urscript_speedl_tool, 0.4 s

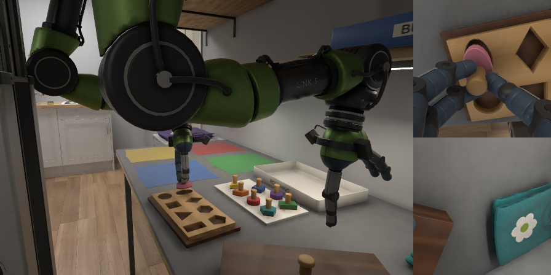R 287 200 455, 43 88 21, 79 -48 38, 126, tips 0 -75 146, 12 74 147, -12 74 147. L -68 277 741, 1 100 2, 23 1 -97, 2, tips 0 10 145, 12 -14 147, -12 -5 145. Base. Camera 1147, 0 20 98, 100 -1 0

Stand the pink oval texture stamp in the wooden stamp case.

speedl(in_tool([0.000, 0.000, 0.000, 0.00, 0.00, 0.00]), a=5) # right
rq_move(0) # right
set_thumb([0.000, 0.000, 0.000]) # right
set_index([0.000, 0.000, 0.000]) # right
set_middle([0.000, 0.000, 0.000]) # right
speedl(in_tool([0.000, -0.001, 0.004, 0.00, 0.00, 0.00]), a=5) # left
rq_move(255) # left
set_thumb([0.000, 0.000, 0.000]) # left
set_index([0.000, 0.000, 0.000]) # left
set_middle([0.000, 0.000, 0.000]) # left
set_base([0.000, 0.000, 0.000])
